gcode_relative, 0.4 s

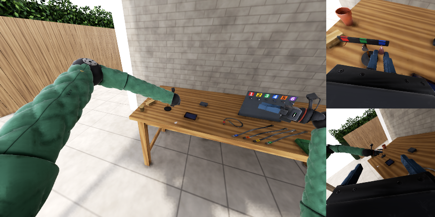R 695 -439 275, 64 77 -7, 73 -63 -27, 110. L 1001 34 95, 83 5 -56, -3 -99 -15, 17. Camera 152 8 565, 84 11 -54, 13 -99 0

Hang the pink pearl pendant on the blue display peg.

T2 G91 G1 X-0.5 Y-0.1 Z0.4 A0.0 B0.0 C0.0 S31.8
